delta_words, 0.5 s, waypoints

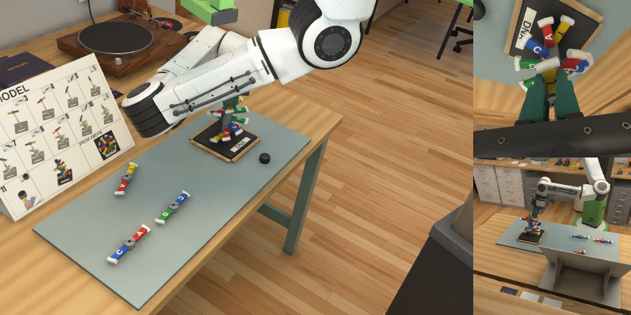R 54 726 1132, 0 94 34, -100 0 -2, 15. Base. Camera 1683, 6 63 77, 99 -10 0

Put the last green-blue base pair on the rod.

R down 4 open 19 B500500500
